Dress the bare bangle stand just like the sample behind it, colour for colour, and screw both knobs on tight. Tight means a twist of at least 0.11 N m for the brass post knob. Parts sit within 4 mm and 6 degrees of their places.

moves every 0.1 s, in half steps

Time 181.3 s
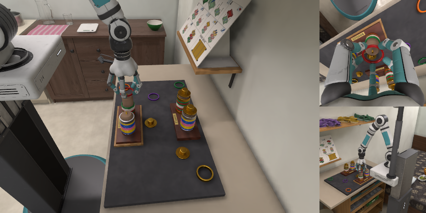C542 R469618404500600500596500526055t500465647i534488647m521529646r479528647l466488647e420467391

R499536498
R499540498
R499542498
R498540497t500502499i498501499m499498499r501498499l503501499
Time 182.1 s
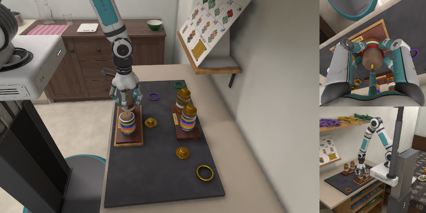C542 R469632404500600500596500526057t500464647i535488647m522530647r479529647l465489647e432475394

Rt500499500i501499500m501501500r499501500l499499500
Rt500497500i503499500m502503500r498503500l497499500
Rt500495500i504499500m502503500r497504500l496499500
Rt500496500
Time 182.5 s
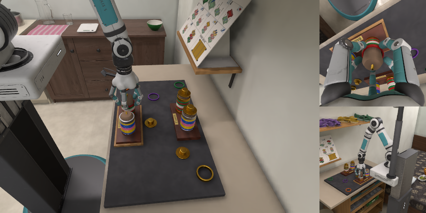C542 R469632404500600500596500526062t500461647i537487647m523532647r477531647l463488647e432475394

R496496498
R496480498
R500458500
R509436511
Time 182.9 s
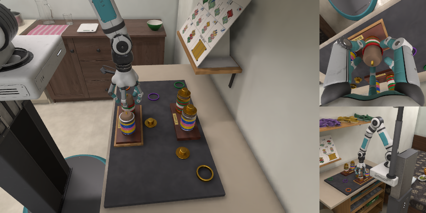C542 R469628404500600500596500526066t500459647i539487647m524533647r476533647l461488647e428472393

R518424524
R536450548
R556490571500498500500
R565520580
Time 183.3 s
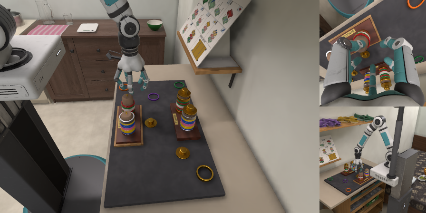C542 R477618414500600499596500527067t500459647i539487647m524533647r476533647l461488647e424471396

R563532578
R560538573
R557542572502498499500
R557544572
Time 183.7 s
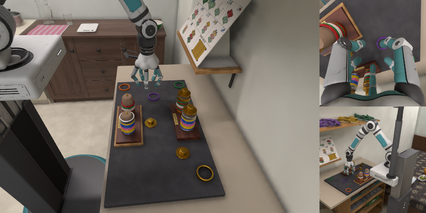C542 R491627432499600499596501528067t500459647i539487647m524533647r476533647l461488647e437482406

R557544572
R557544572
R557544572502498499500
R557542572
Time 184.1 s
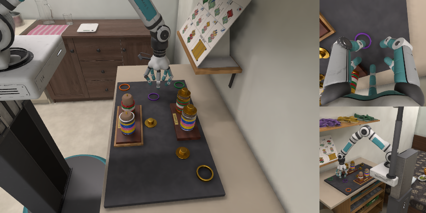C542 R505637449499600499596501528067t500459647i539487647m524533647r476533647l461488647e446497416

R558538574
R557530572
R553524566
R539514548
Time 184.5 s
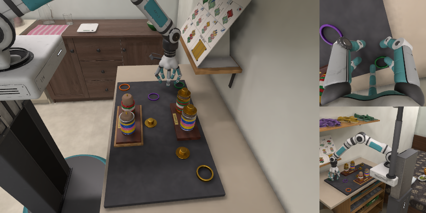C542 R517645465499600499596501529067t500459647i539487647m524533647r476533647l461488647e452515424

R525504531
R514498517
R507498510502498499500
hold
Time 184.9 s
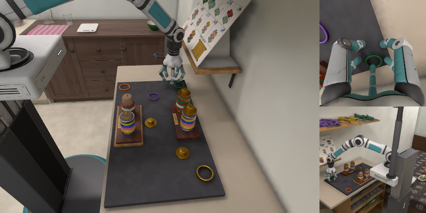C542 R522646470500600500596501529067t500459647i539487647m524533647r476533647l461488647e454520426

R499498498502500499500
hold
hold
R499510498
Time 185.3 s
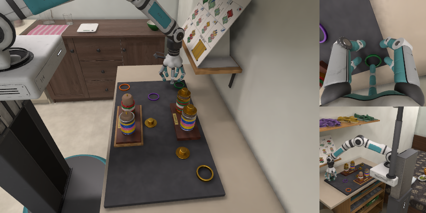C542 R522646470500600500596500529067t500459647i539487647m524533647r476533647l461488647e454520426

R499524498
R499530498
R496526498
R487514499
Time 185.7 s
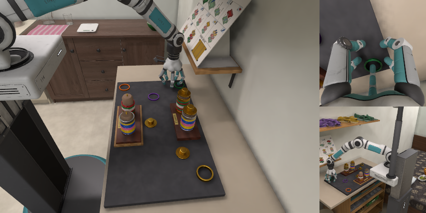C542 R522652470500600500596500529067t500459647i539487647m524533647r476533647l461488647e455525427

R477502501
R469498501
R469498501
R471498500
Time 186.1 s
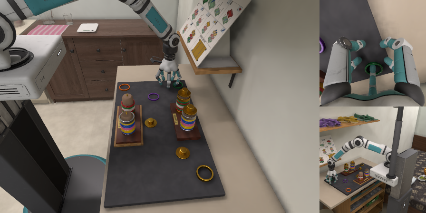C542 R516652471500600500596500529067t500459647i539487647m524533647r475534647l461488647e453521428

R471498500r501499500
R471498500m500500499r501499499
R476496499
R488492501
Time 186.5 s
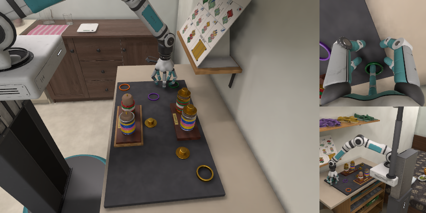C542 R511652471500600500596500529066t500459647i539487647m524533646r476533647l461488647e451518429

R502484499
R505474497
R508464494
R525466491
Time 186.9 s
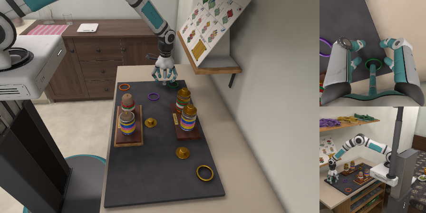C542 R512648471500600500596500529066t500459647i539487647m524533646r476533646l461488647e450515428

R542474487500498500500
R545486485
R541492485
R528494488
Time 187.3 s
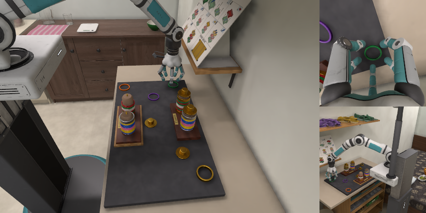C542 R521644469500600500595500530066t500459647i539487647m524533646r476533646l461488647e453518425

R516496492
R508496494
R505498497
hold
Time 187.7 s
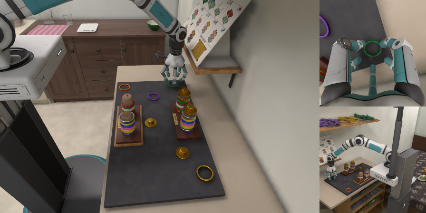C542 R524644468500600500595500530066t500459647i539487647m524533646r476533646l461488647e454520425

hold
hold
R499512498
R499528498t500503500i498501500m500499501r500499501l503500500
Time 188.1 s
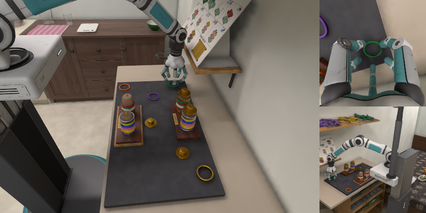C542 R524646468500600500595500530066t500459647i539487647m524533646r476533646l461488647e455521425

R499532498t500502499i498501499m500499500r500499500l502500499
R499524498t500503499i496502499m498497500r502497500l504501499
R496520498t500502500i498501500m499499500r501499500l501501500
R498516497t500501500i498500500m499498500r501498500l502501500
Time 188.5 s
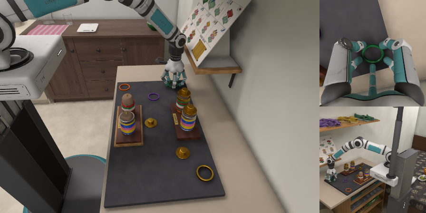C542 R524652468500600500595500530061t500462646i536488646m523532647r477531647l464488646e456525426

R499510498t500502499i498500499m498498499r502498499l503501499
Rt500500501i500500501m499499500r501500500l499500500
Rt500503500i498501500m498498500r502498500l503501500
R496500498500498500500t500503501i497501501m497497501r503497501l503501501
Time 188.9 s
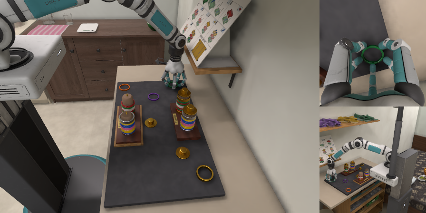C542 R524653468500600500595500530058t500463647i535489646m522530646r478530646l465489646e456526426

Rt500505500i496502500l504501500
R499502498500500500500t500505500m497496500r503496500l505502500
Rt500501499i498501499m499498499r502498499l502501499
Rt500503499i497501499m497497499r503496499l504502499
hold
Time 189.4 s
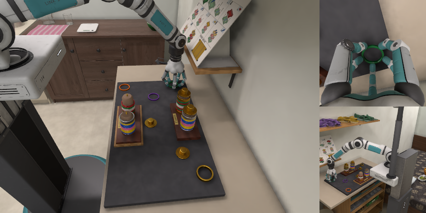C542 R525653468500600500595500531055t500465647i534489647m521529647r478529647l466489647e456526426

R496502498r503497499
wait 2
R496500498
hold
R496496498
R496490498
R499482498
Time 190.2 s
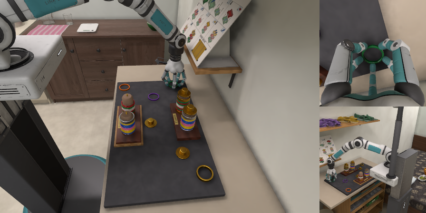C542 R524652468500600500595500531055t500466647i534489647m521529647r479529647l466489647e456526426

R497474495
R485466481
R471458467
R455448450
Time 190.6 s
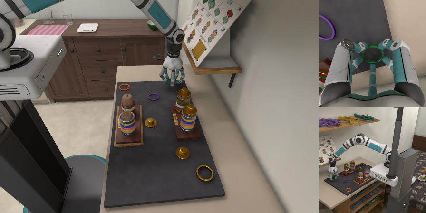C542 R520644463500600500595500531055t500466647i534489647m521529647r479529647l466489647e454517424

R444442436
R439442430
R437448426
R437452426498498501500
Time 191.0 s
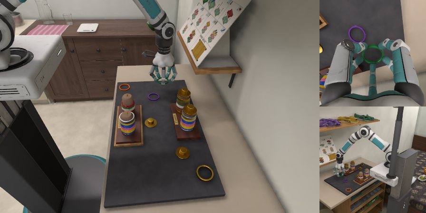C542 R507632448501600500595499531055t500466647i534489647m521529647r479529647l466489647e446496416

R436452425
R435454423
R433458424
R433460424
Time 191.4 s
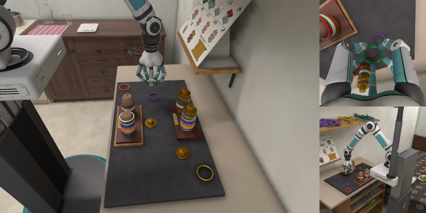C542 R492623431501600500595499532055t500466647i534489647m521529647r479529647l466489647e436481406

R434462421
R433468420m497496498l504500498
R432472423498498501500
R434480426
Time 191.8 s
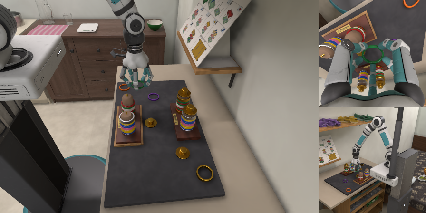C542 R478616414501600500595499532055t500465647i534489647m521529647r479529647l467488646e424470396

R440490431
R456500448m498497499l503502500
R474506467
R486508483
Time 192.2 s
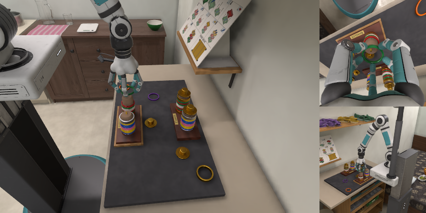C542 R469616404500600500595500532055t500465647i534489647m521529647r479529647l467489647e418467391

R493506490
R496502493
hold
hold
hold
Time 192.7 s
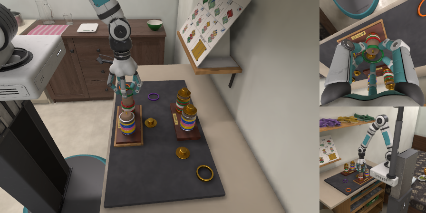C542 R469617404500600499595500532055t500465647i534489647m521529647r479529647l467489647e419467390

R499516498
R499536498
R499546498502500499500
R499548498t500502499i498501499r501497499l502501499
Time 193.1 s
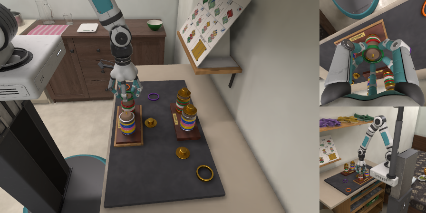C542 R469624404500600500595500532055t500465647i534489647m521529647r479529647l467489647e425470392

R496538498t500501500i499500500m499499500r500499500l501500500
R496524498t500499500i501500500m500501500r500501500l499500500
R496510498m501501500r500501500
R499502498t500499500i501500500r499501500l499500500
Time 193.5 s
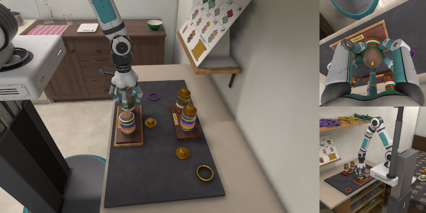C542 R469630404500600500595500532057t500464647i535489647m521530647r478530647l466488647e430474393

Rt500499500i501499500m501501500r499501500l499500500
Rt500497500i503499500m502503500r498503500l497499500
Rt500494500i505498500m503504500r497504500l495498500
Rt500495500i503499500m502503500r498502500l496499500
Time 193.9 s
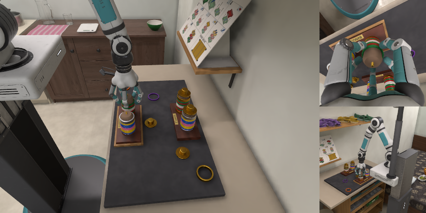C542 R469630404500600500595500532062t500461647i537488647m523532647r477532647l463488647e431474394

hold
R498484497t500500499r500500499l499500499
R498464497
R510442486
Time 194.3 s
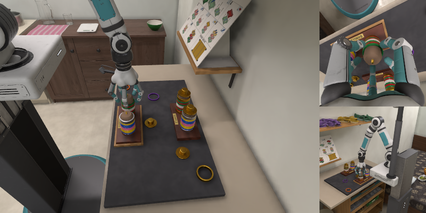C542 R469627404501600500595500532066t500459647i539487647m524533647r476533647l461487647e427472393

R530428469
R550442448
R566472433
R577498425
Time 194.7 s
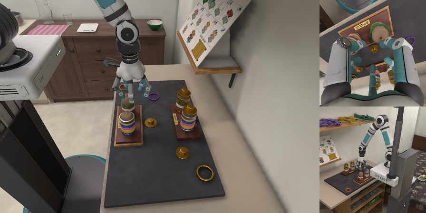C542 R479615394501600500595499533066t500459646i539487647m524533647r476533646l461487646e423468386

R579514424
R576522423
R575526424
R573530425
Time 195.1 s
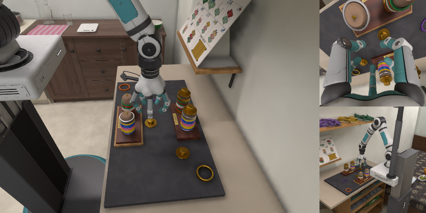C542 R497620377500600500595500532066t500459646i539487647m524533647r476533646l461487646e435476379

R574532427
R572534428
R572534428
R572536428
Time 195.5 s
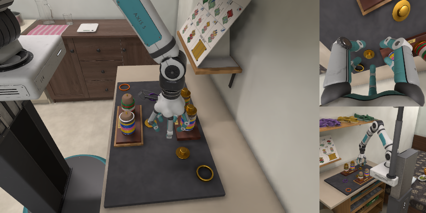C542 R514628361500600500595500533066t500459646i539487647m524533647r476533646l461487646e448488371

R572538428
R572538428
R571536429500498500500
R570536432
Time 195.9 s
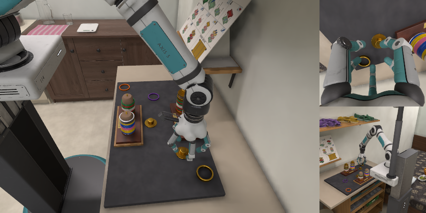C542 R530637345499600501594500533066t500459646i539487647m524533647r476533646l461487646e458504362

R569534433499500498500
R556526446
R538516463
R523508477
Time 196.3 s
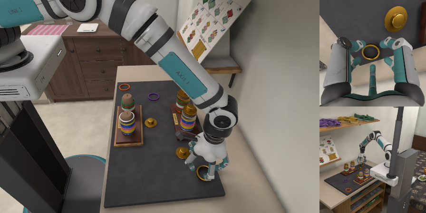C542 R543643333499600501594501533066t500459646i539487647m524533647r476533646l461487646e464521357

R513504487
R504502495
hold
hold
